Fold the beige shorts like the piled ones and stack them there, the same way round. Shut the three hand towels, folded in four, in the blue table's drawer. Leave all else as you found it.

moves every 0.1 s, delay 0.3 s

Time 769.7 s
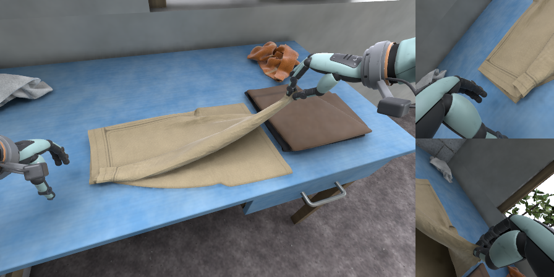C549 R544555333480596522438471573000t516537602i518549606m505546604e619557274 L427587300503600492517491402067t512500604i518421605m503421605e374514235 E489534

R489481522500508500500e478492526 L487493504505507501500
R488482522501509500500 L487493505505506500500
R487482523501509500500 L488492507505506500500
R487482523501509500500 L488492508505507500500
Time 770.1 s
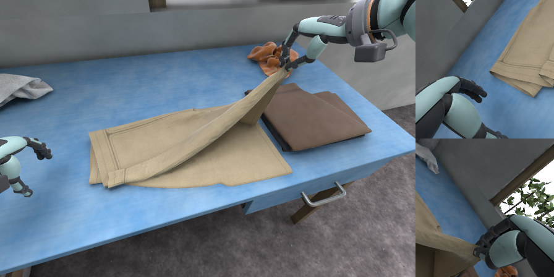C549 R540546343486597520447475581000t516537602i518549606m505546604e612548285 L419585301501600502507501400067t512500604i518421605m503421605e370518226 E489534

R487484523501509500500 L488492509505507500500
R486485523501509500500 L488491510505507500500
R486485524501509500500 L489491511505507500500
R486486524501509500500 L490492512505506500500
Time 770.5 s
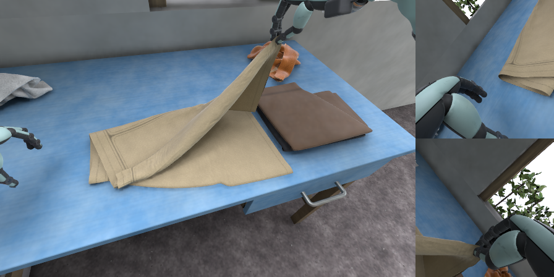C549 R536540353489597522457475587000t515537602i518549606m505546604e604544292 L414583305501600508498508400067t512500604i518421605m503421605e369519221 E489534

R489490518501507500500 L493493509504504500500
R492494511501504499500 L496494506502503500500
R496496504 L499496502501502500500
hold
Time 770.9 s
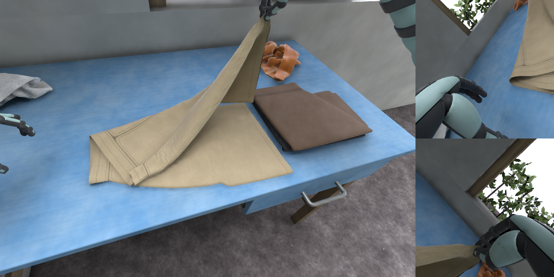C549 R530533365492597524471475592000t515537602i518549606m505546604e591539300 L409579311503599515487516402067t512500604i518421605m503421605e369520219 E489534

hold
hold
hold
hold
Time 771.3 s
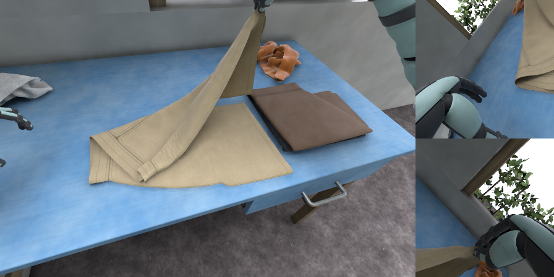C549 R528532367493597524473475593000t515537602i518549606m505546604e589538301 L408579312503599517485517403067t512500604i518421605m503421605e369520219 E489534

L501498499
L502498499
hold
hold
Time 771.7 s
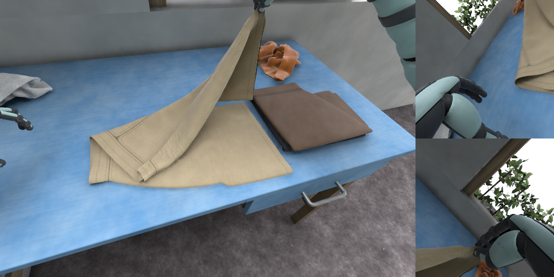C549 R528532367493597524473475593000t515537602i518549606m505546604e589538301 L408579312503599517485517403067t512500604i518421605m503421605e369520219 E489534

hold
hold
hold
hold
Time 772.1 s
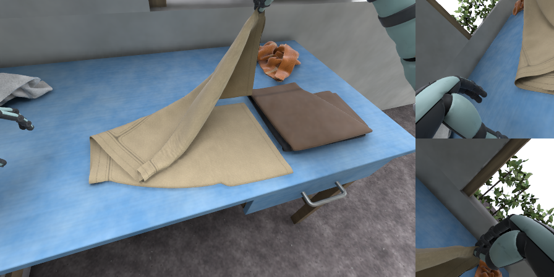C549 R528532367493597524473475593000t515537602i518549606m505546604e589538301 L409579312503599517485517403067t512500604i518421605m503421605e369520219 E489534

hold
hold
hold
hold
